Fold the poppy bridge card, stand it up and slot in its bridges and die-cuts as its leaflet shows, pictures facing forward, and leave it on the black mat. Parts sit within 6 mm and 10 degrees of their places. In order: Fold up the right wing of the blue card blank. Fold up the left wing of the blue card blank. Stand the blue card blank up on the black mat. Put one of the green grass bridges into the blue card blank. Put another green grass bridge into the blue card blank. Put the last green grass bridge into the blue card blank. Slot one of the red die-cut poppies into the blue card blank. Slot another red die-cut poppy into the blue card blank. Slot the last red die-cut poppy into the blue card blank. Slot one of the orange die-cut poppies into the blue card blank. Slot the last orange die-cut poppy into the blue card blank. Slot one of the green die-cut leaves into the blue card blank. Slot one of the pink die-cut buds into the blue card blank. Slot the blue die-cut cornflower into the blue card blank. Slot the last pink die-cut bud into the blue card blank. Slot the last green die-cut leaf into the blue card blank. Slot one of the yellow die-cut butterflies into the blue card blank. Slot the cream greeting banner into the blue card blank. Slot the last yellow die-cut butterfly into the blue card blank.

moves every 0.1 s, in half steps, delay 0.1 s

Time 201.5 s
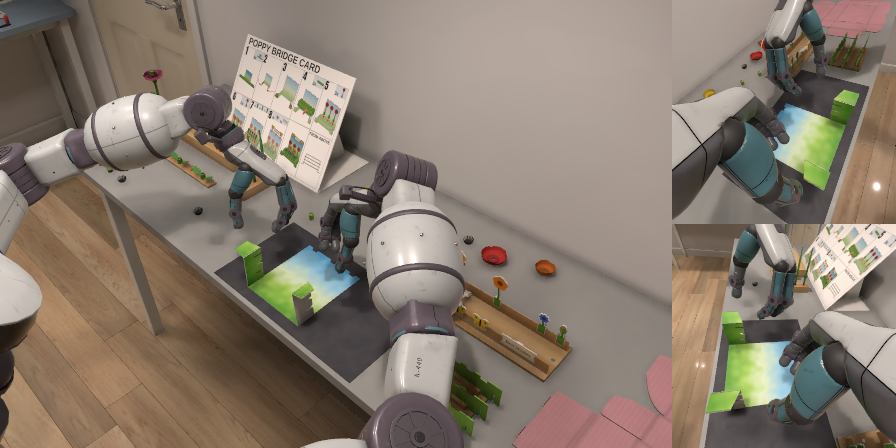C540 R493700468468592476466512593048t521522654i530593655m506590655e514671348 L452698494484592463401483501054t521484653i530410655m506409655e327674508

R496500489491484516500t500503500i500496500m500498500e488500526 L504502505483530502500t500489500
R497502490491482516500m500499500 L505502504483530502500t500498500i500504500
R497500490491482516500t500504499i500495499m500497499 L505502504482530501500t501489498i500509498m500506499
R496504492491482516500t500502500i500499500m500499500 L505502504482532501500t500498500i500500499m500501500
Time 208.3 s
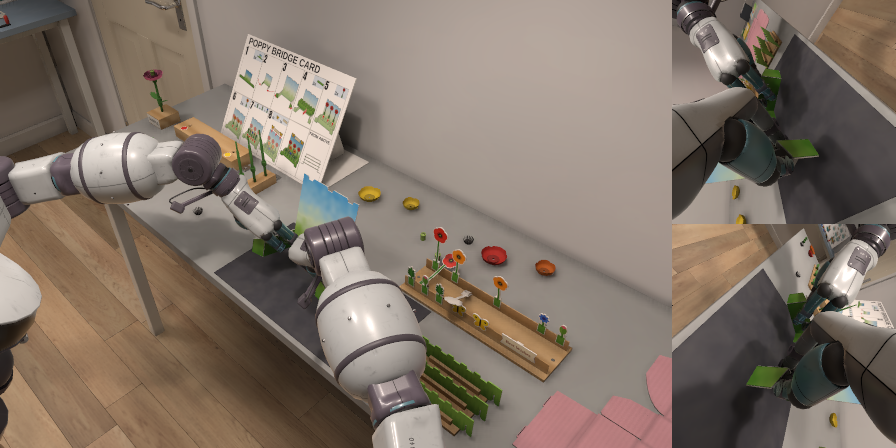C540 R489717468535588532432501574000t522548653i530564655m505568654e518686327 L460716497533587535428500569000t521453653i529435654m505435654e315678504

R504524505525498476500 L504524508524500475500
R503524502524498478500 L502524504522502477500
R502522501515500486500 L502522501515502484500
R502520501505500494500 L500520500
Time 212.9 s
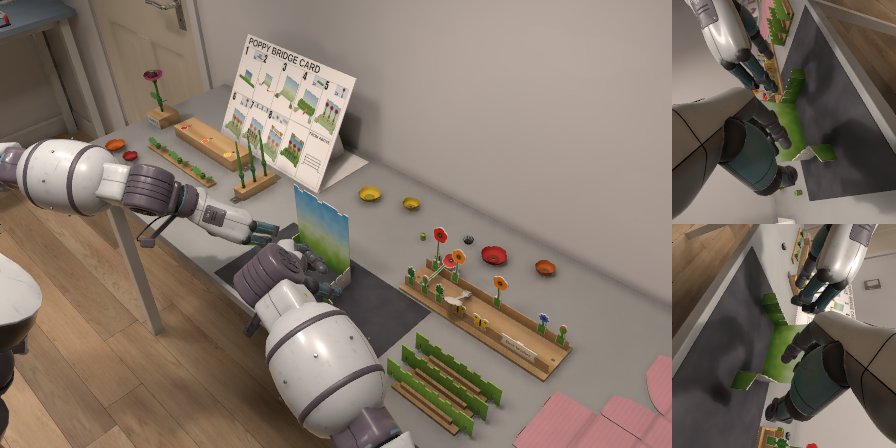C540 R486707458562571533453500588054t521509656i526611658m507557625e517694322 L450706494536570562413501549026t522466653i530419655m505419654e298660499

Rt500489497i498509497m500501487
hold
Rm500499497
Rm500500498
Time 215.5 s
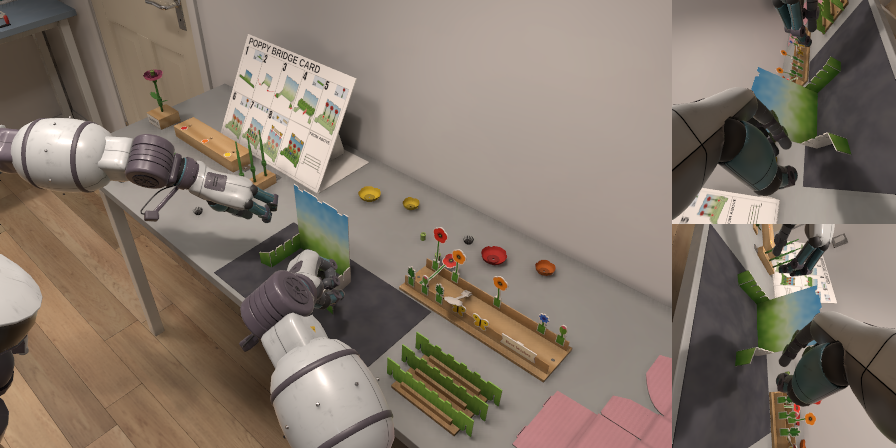C540 R495706444557577528481480596000t524560649i530594654m508554593e516702309 L448701507532584543407521529026t522466653i530419655m505419654e294652497

R536494452515530516500 L495482549470482490500
R535496451515528516500 L495484549469480492500
R535496451515530516500 L493484550470480493500
R535496454516530515500e487522458 L494482548470482493500
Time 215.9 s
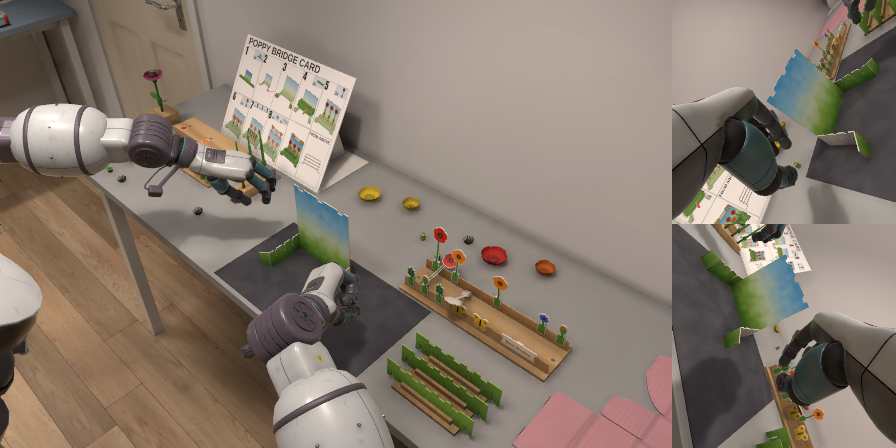C540 R502705433553581525505467594000t524560649i530594654m508554593e513709298 L447698517533591527406531509026t522466653i530419655m505419654e293648496

R535496454516530515500 L494484548469482492500e494502498
R535496451515528516500 L494486548470482490500
R535496451514530518500 L495486544473484492500
R535496451515530516500 L496492525485490496500
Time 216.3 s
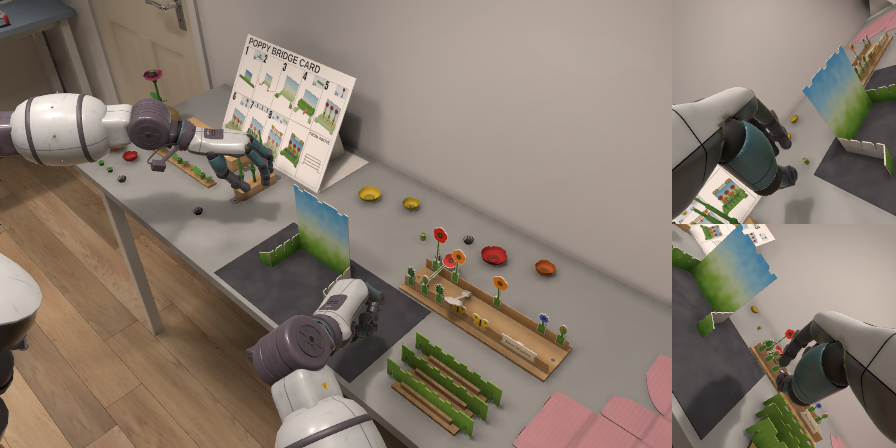C540 R509704423547585524530458586000t524560649i530594654m508554593e509714288 L446694527536593510408537488026t522466653i530419655m505419654e292648496

R535496451514530515500 L500498507496496499500
R535496451514530515500e488512469
R533496452515528516500e488510469 L500500500
R533498452515528516500e486514469
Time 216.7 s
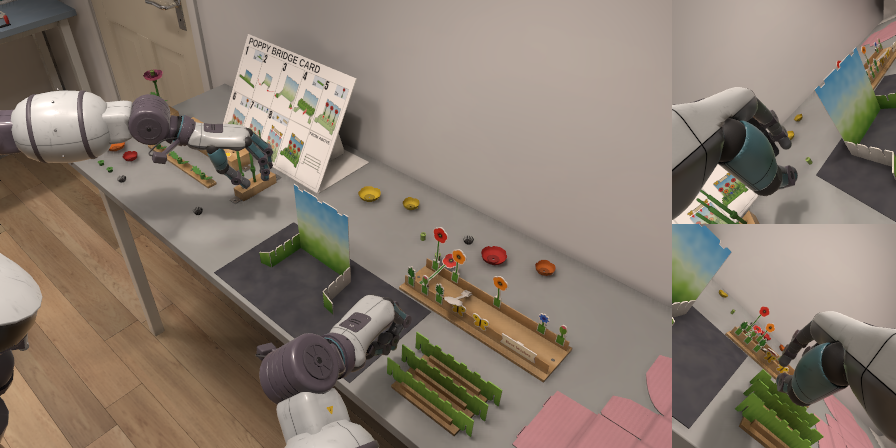C540 R516703412542587525554454571000t524560649i530594654m508554593e506718281 L446693528537593507409537484026t522466653i530419655m505419654e292648496

R535504454514528515500e482516471
R537522455510524513500e479516462
R535542456508518509500e474516448
R529558464505510504500e471516443
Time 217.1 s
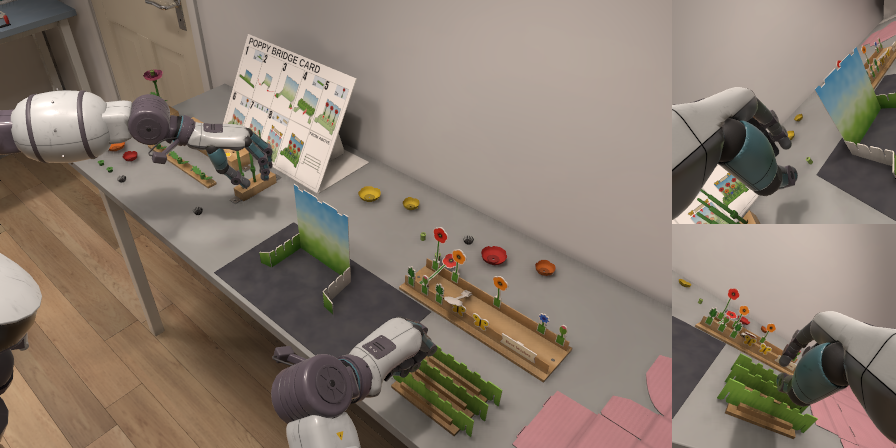C540 R524708400536589527572455553000t524560649i530594654m508554593e500722269 L446694528537593507409537484026t522466653i530419655m505419654e292648496

R524560475e473512450
R514540488
hold
hold
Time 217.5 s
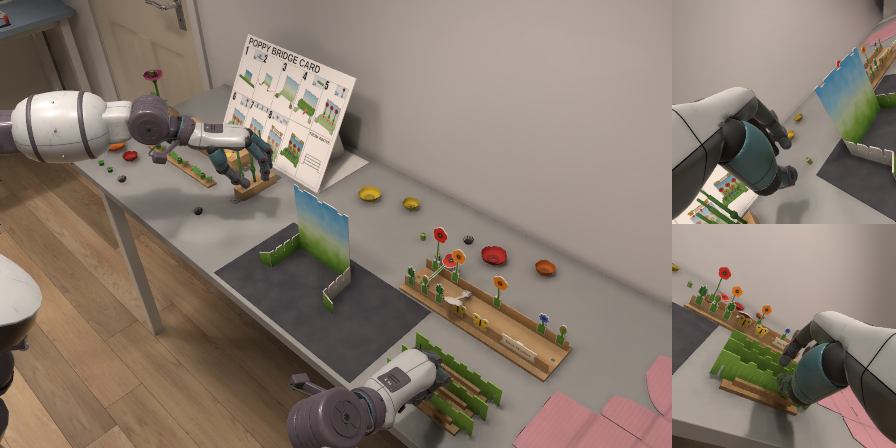C540 R528716397536589527572455552000t524560649i530594654m508554593e496724262 L446693528537593507409537484026t522466653i530419655m505419654e292648496

hold
hold
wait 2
R498498499
hold
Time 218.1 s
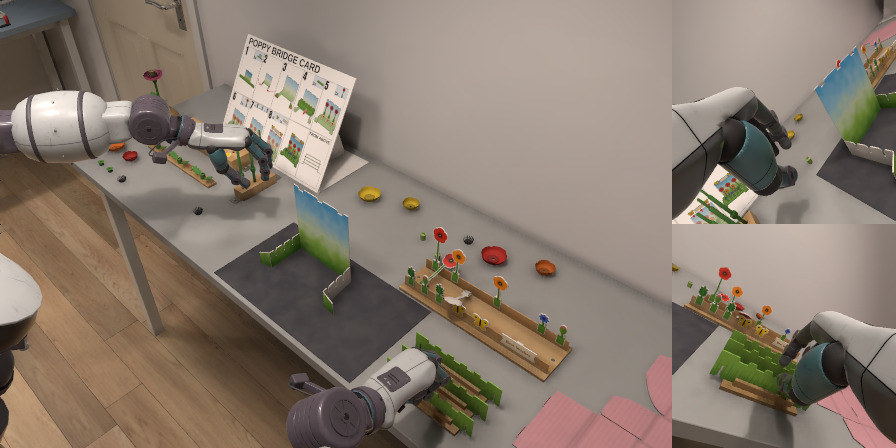C540 R527716397537589527572455552000t524560649i530594654m508554593e496724262 L446694528537593507409537484026t522466653i530419655m505419654e292648496

hold
hold
R503520502
R504538505
R500544503
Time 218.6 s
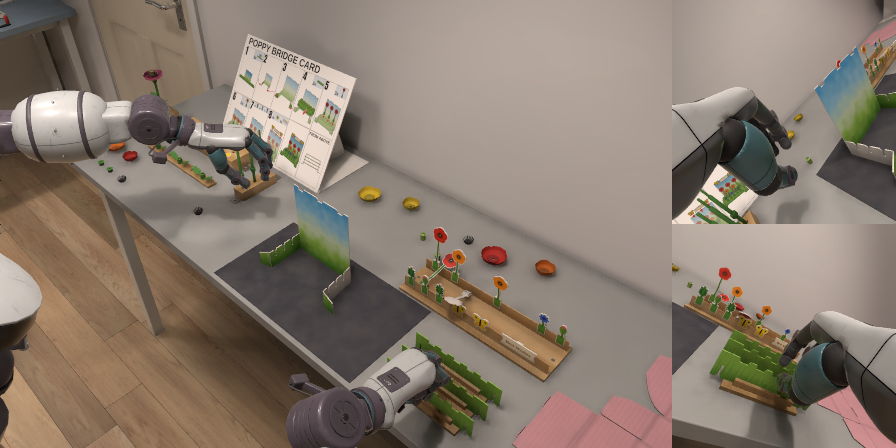C540 R528717397537589527572455552000t524560649i530594654m508554593e496724262 L446693528537593507409537484026t522466653i530419655m505419654e292648496

R500538500500502500500
R500524500
hold
hold
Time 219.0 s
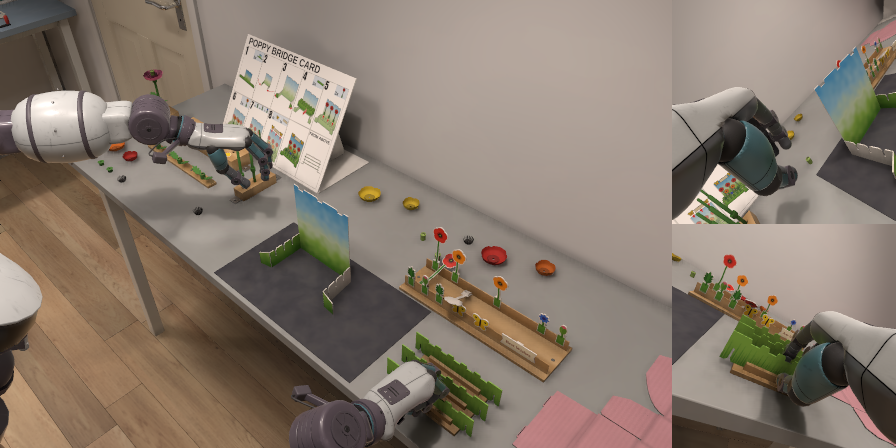C540 R528725397537589526573455552000t524560649i530594654m508554593e493728261 L446694528537593507409537484026t522466653i530419655m505419654e292648496

Rt502508496i500498500
hold
Rt502508496
Rt502508496i500498501
hold
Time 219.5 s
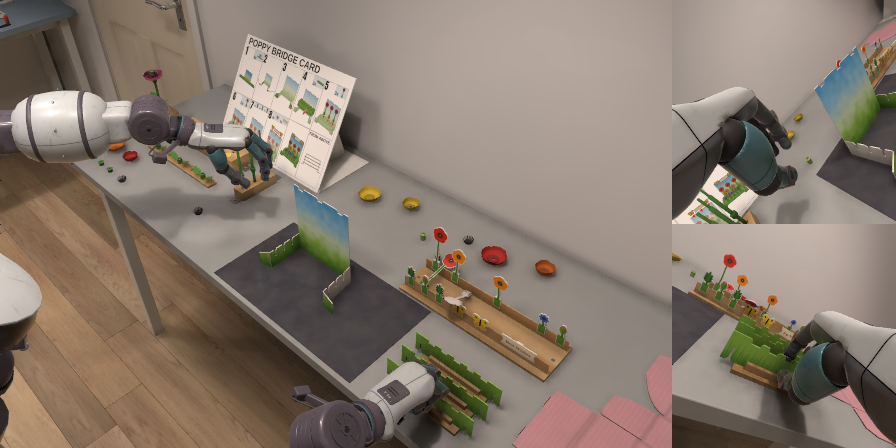C540 R528725397537589526573455552000t525565646i530593654m508554593e493728261 L446693528537593507409537484026t522466653i530419655m505419654e292648496

Rt502507496i500498500
Ri500497500
hold
hold
R500482500t502506497i500497500
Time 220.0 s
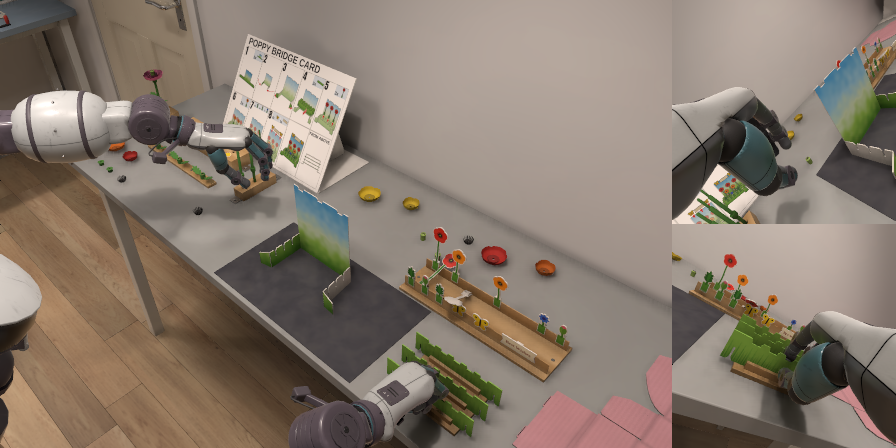C540 R527725397537589526573455552000t526566645i530589655m508554593e493728261 L446693528537593507409537484026t522466653i530419655m505419654e292648496

R496462499500500500500e517484510
R479444504i500497500e525482526
R464438515t500503498i500497500e525490546
R451456545t500504498e520508583
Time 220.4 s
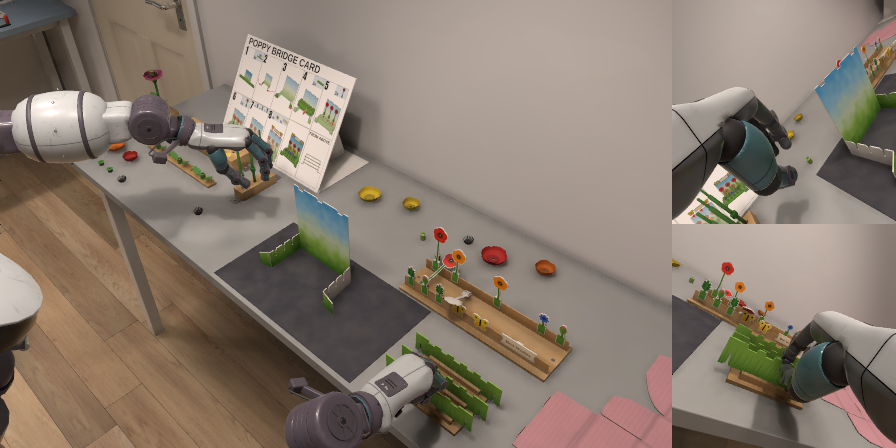C540 R526718398537589526573455552000t527571643i530587655m508554593e496725263 L446694528537593507409537484026t522466653i530419655m505419654e292648496

R446484575t500505497e513522610
R447498590e506528622
R446500592e500524623
R444498591t500502499e495518619
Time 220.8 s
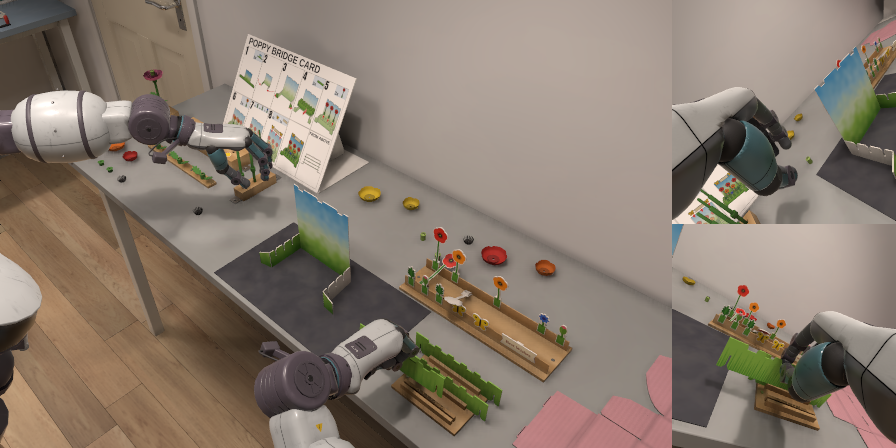C540 R513712414536589526573455552000t527573641i530587656m508554593e499730291 L446694528536593507409537484026t522466653i530419655m505419654e292648496

R444496588e492512614
R444496588e487508610
R445498589e484504608
R445498589e481500606
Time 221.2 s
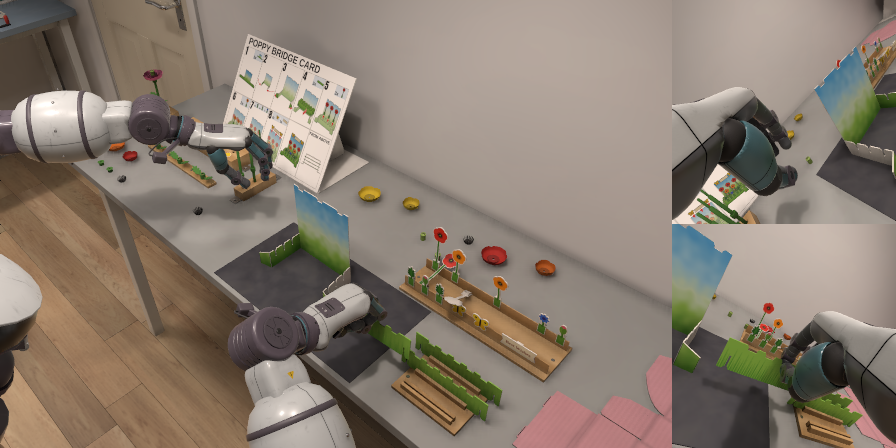C540 R503712431537589526573455552000t527573642i530587656m508554593e498732310 L446693528536593507409537484026t522466653i530419655m505419654e292648496

R445498589e476498602
R445496589e473496600
R444498588e469492594
R445498586e467490590
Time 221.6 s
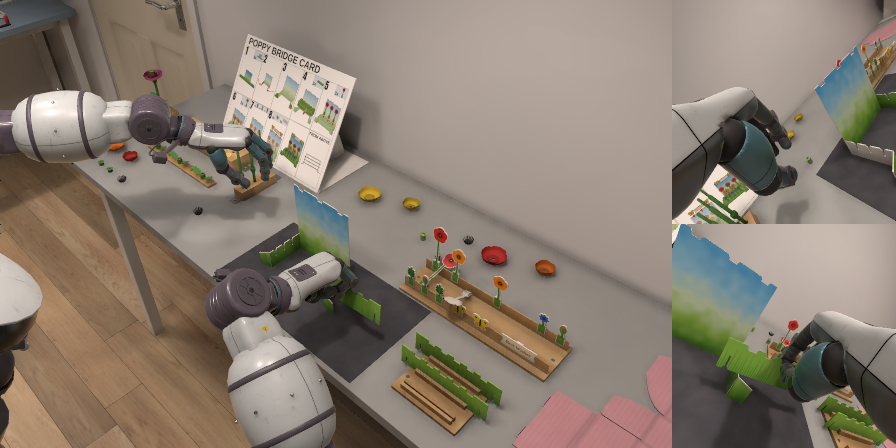C540 R491711451537589526573455552000t527573642i530587656m508554593e493732333 L446694528536593507409537484026t522466653i530419655m505419654e292648496

R447498587e464488588
R451502591e463486585
R461504591e462484577
R480514583e479478557
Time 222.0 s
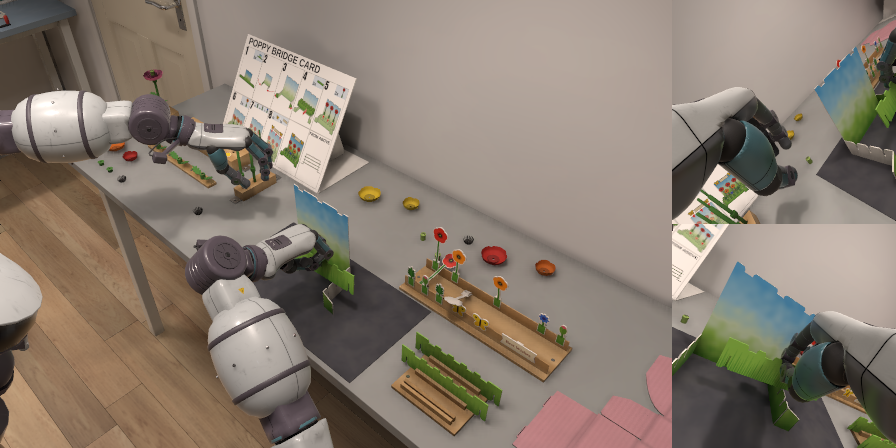C540 R480711471537589525573455552000t527573642i530587656m508554593e485729353 L446694528536593507409537484026t522466653i530419655m505419654e292648496

R498518566e506462535
R505512536e515470514
R504502511e509488502
hold
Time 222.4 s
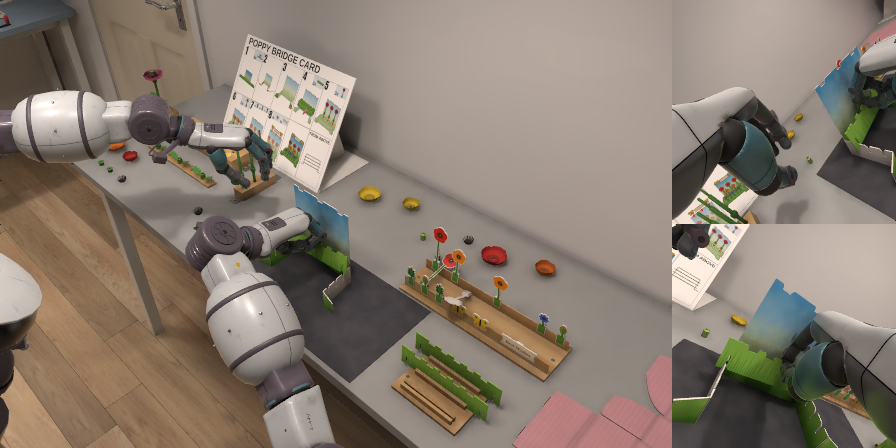C540 R478714485537589525573455552000t527573642i530587656m508554593e484722362 L446694529537593507409537484026t522466653i530419655m505419654e292648496

R501500498
hold
R501502498501500498500
R501500498509504494500
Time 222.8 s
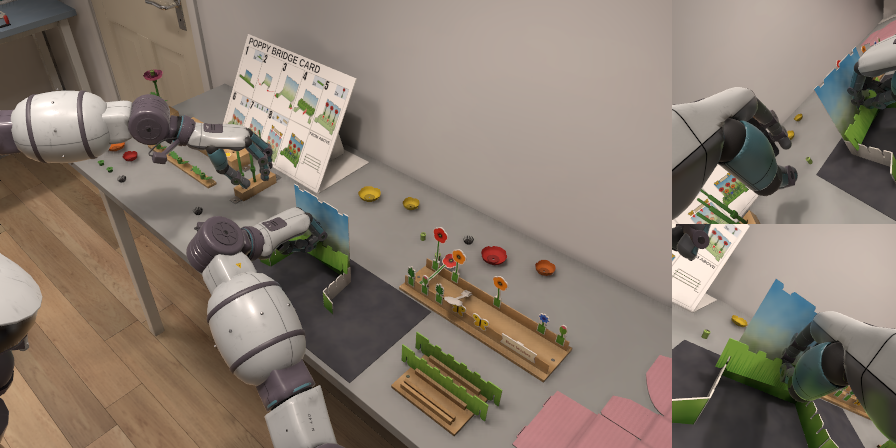C540 R478714485537589526573455552000t527573642i530587656m508554593e484723362 L446694528537593507409537484026t522466653i530419655m505419654e292648496

R498500499517506490500
R497500498520508487500
R498502496520508487500
R500508497
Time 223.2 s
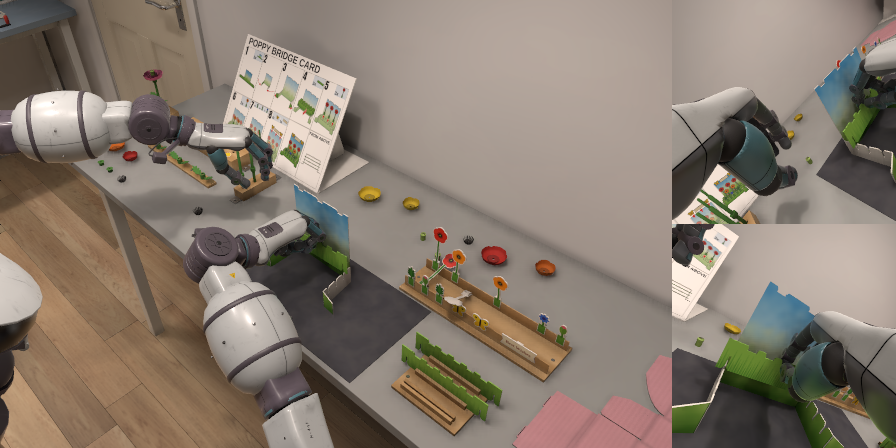C540 R478714485544584533571445544000t527573642i530587656m508554593e484725360 L446694528537593507409537484026t522466653i530419655m505419654e292648496

R500516500504502498500
R502520501e501502496
R500522500
R500526500
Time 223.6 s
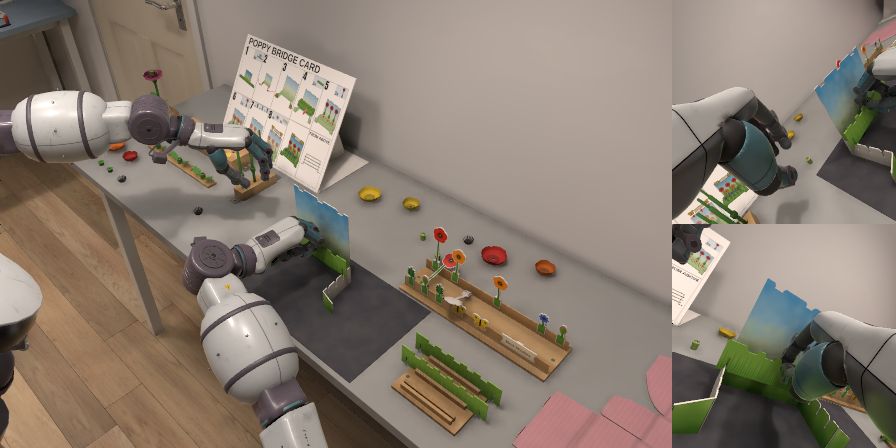C540 R478717485547580537571441539000t527573642i530587656m508554593e483727358 L446694528537593507409537484026t522466653i530419655m505419654e292648496

R500530500
R500528500
R500524500
R500518500
